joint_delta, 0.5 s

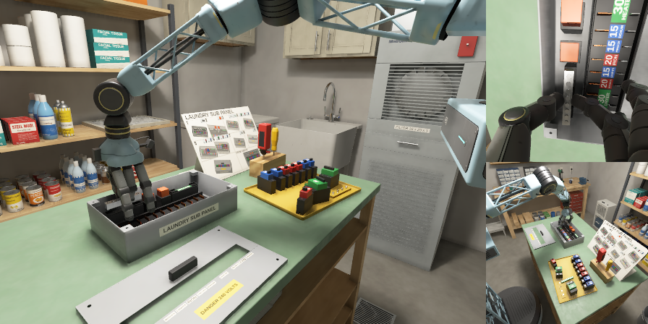R joints 8 72 39 69 -54 51 -125, 900 178 90, 10 -2 -99, -97 21 -10, 9, tips 0 -16 175, 30 95 176, 0 16 178, -30 94 176. Torso joints 706. Camera 252 626 424, 47 -82 -31, -86 -50 1

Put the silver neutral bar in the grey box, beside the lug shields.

R494511495492498494501491t500507497i500500500m500486495r500501500
